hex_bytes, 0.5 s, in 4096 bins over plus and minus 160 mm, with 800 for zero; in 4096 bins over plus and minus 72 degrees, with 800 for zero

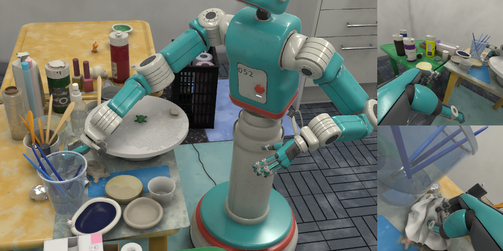R -260 771 861, -7 95 -30, -97 -14 -21, 8, tips 10 18 82, 10 44 82, 4 28 45, -6 27 40, -14 26 36. L 200 698 865, -78 53 34, 37 -4 93, 63, tips 10 8 81, 14 -69 82, 3 -70 83, -8 -70 80, -19 -69 68. Camera 793, 2 58 82, 100 -4 0

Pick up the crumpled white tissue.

8017FB81A800800800FFF80D88F7DE81A76D7DB80180A7FB8007FC7FF7FE7FF7FD800800800800800800000800800800800800800800800800800800800800800800
